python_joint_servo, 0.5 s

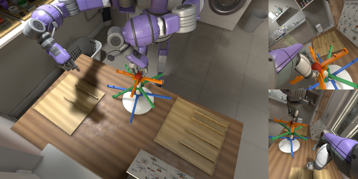R joints 94 74 -60 76 122 -81 -42, 479 -384 316, -11 24 -97, 68 73 10, 29, tips 15 16 125, 15 77 125, 6 43 74, -10 40 66. L joints 127 -11 -105 67 97 -115 155, 469 -62 294, 0 0 -100, -13 -99 0, 17, tips 15 -24 125, 15 -68 125, 6 -43 74, -10 -40 66. Torso joints 477. Base. Camera 930 -16 918, -51 -8 -86, -14 99 -1
right.servo_j([1.648, 1.291, -1.055, 1.319, 2.125, -1.418, -0.733])
right.gripper.move(0.029)
right.move_thumb(0.015, 0.016, 0.125)
right.move_index(0.015, 0.077, 0.125)
right.move_middle(0.006, 0.043, 0.074)
right.move_ring(-0.010, 0.040, 0.066)
left.servo_j([2.211, -0.197, -1.826, 1.172, 1.697, -2.003, 2.703])
left.gripper.move(0.017)
left.move_thumb(0.015, -0.024, 0.125)
left.move_index(0.015, -0.068, 0.125)
left.move_middle(0.006, -0.043, 0.074)
left.move_ring(-0.010, -0.040, 0.066)
torso.move(0.477)
base.move(0.000, 0.000, 0.000)

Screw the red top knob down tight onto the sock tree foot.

right.servo_j([1.645, 1.289, -1.057, 1.317, 2.125, -1.416, -0.734])
right.move_middle(0.006, 0.044, 0.074)
right.move_ring(-0.010, 0.040, 0.067)
left.servo_j([2.234, 0.108, -1.759, 1.772, 1.264, -1.643, 2.018])
left.gripper.move(0.000)
left.move_thumb(0.015, -0.037, 0.122)
left.move_index(0.017, -0.057, 0.122)
left.move_middle(0.006, -0.043, 0.071)
left.move_ring(-0.010, -0.040, 0.063)
torso.move(0.478)
